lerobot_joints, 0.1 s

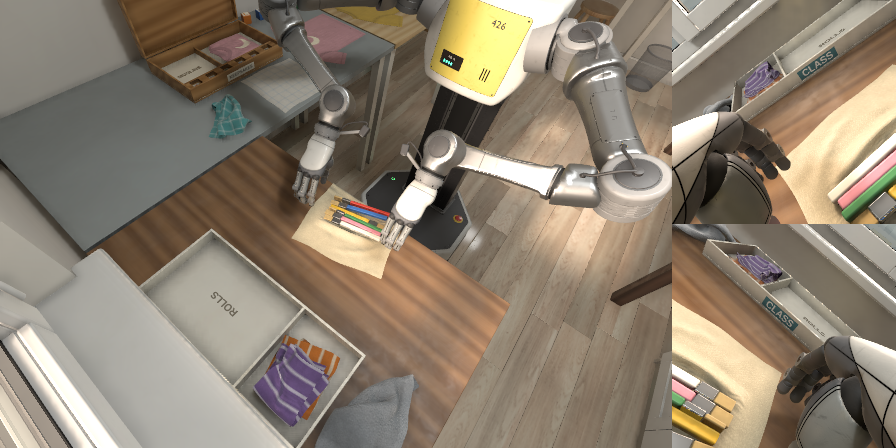R joints 78 55 -98 120 30 -59 95, 636 -116 68, 6 1 -100, 98 19 6, 71, tips 11 7 134, 25 94 136, 7 95 135, -11 95 131. L joints 71 52 -90 126 30 -82 107, 600 118 66, 6 1 -100, -99 -10 -6, 70, tips 12 -8 134, 25 -94 135, 7 -94 135, -12 -95 132. Torso joints 677. Base. Camera 1082 261 774, -46 -31 -83, -63 77 6
{"right_j1.pos": 78.0, "right_j2.pos": 55.3, "right_j3.pos": -98.4, "right_j4.pos": 119.9, "right_j5.pos": 29.7, "right_j6.pos": -59.2, "right_j7.pos": 94.9, "right_grip.pos": 69, "right_thumb_x.pos": 11.5, "right_thumb_y.pos": 7.2, "right_thumb_z.pos": 134.2, "right_index_x.pos": 25.2, "right_index_y.pos": 94.3, "right_index_z.pos": 135.7, "right_middle_x.pos": 7.0, "right_middle_y.pos": 94.7, "right_middle_z.pos": 135.4, "right_ring_x.pos": -11.2, "right_ring_y.pos": 95.0, "right_ring_z.pos": 131.4, "left_j1.pos": 71.0, "left_j2.pos": 51.6, "left_j3.pos": -90.4, "left_j4.pos": 126.2, "left_j5.pos": 29.7, "left_j6.pos": -82.3, "left_j7.pos": 106.8, "left_grip.pos": 68, "left_thumb_x.pos": 11.5, "left_thumb_y.pos": -7.9, "left_thumb_z.pos": 134.4, "left_index_x.pos": 24.9, "left_index_y.pos": -94.1, "left_index_z.pos": 135.5, "left_middle_x.pos": 6.6, "left_middle_y.pos": -94.3, "left_middle_z.pos": 135.5, "left_ring_x.pos": -11.6, "left_ring_y.pos": -94.8, "left_ring_z.pos": 131.7, "t1.pos": 676.6, "forward.pos": 0.0, "left.pos": 0.0, "turn_left.pos": 0.0}

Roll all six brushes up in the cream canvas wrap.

{"right_j1.pos": 80.0, "right_j2.pos": 51.9, "right_j3.pos": -98.2, "right_j4.pos": 113.2, "right_j5.pos": 36.5, "right_j6.pos": -55.4, "right_j7.pos": 89.7, "right_grip.pos": 74, "right_thumb_x.pos": 10.9, "right_thumb_y.pos": 4.0, "right_thumb_z.pos": 134.2, "right_index_x.pos": 25.2, "right_index_y.pos": 98.0, "right_index_z.pos": 135.7, "right_middle_x.pos": 7.0, "right_middle_y.pos": 98.4, "right_middle_z.pos": 135.4, "right_ring_x.pos": -11.2, "right_ring_y.pos": 98.7, "right_ring_z.pos": 131.4, "left_j1.pos": 71.7, "left_j2.pos": 50.9, "left_j3.pos": -88.9, "left_j4.pos": 121.9, "left_j5.pos": 34.2, "left_j6.pos": -79.8, "left_j7.pos": 104.6, "left_grip.pos": 74, "left_thumb_x.pos": 10.6, "left_thumb_y.pos": -3.4, "left_thumb_z.pos": 133.9, "left_index_x.pos": 24.9, "left_index_y.pos": -98.1, "left_index_z.pos": 135.5, "left_middle_x.pos": 6.6, "left_middle_y.pos": -98.3, "left_middle_z.pos": 135.5, "left_ring_x.pos": -11.5, "left_ring_y.pos": -98.8, "left_ring_z.pos": 131.7, "t1.pos": 676.0, "forward.pos": 0.1, "left.pos": 0.1, "turn_left.pos": 0.0}
